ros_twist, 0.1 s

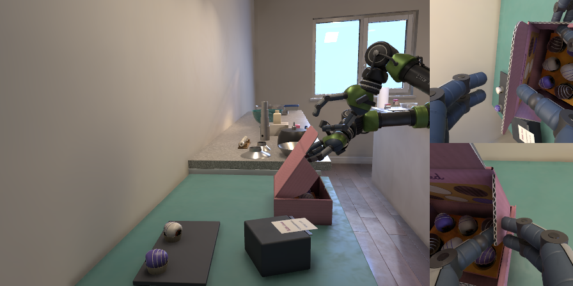R 545 -107 130, 84 24 -50, 27 -96 0, 1, tips 0 -10 144, 12 7 146, -12 9 144. L 502 -18 276, 87 2 -50, -50 -1 -87, 35, tips 0 27 145, 12 -25 146, -12 -26 146. Base. Camera 608 979 394, 22 -96 -18, -98 -21 -4

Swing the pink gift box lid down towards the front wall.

right_twist: {linear: {x: 0.000, y: 0.000, z: 0.000}, angular: {x: 0.00, y: 0.00, z: 0.00}}
right_gripper: {position: 0.000}
right_thumb: {thumb_x: 0.000, thumb_y: 0.000, thumb_z: 0.000}
right_index: {index_x: 0.000, index_y: 0.000, index_z: 0.000}
right_middle: {middle_x: 0.000, middle_y: 0.000, middle_z: 0.000}
left_twist: {linear: {x: 0.060, y: 0.008, z: -0.067}, angular: {x: 0.00, y: 0.16, z: 0.01}}
left_gripper: {position: 0.028}
left_thumb: {thumb_x: 0.000, thumb_y: -0.021, thumb_z: 0.000}
left_index: {index_x: 0.000, index_y: 0.026, index_z: 0.000}
left_middle: {middle_x: 0.000, middle_y: 0.025, middle_z: 0.000}
cmd_vel: {linear: {x: 0.000, y: 0.000}, angular: {z: 0.00}}
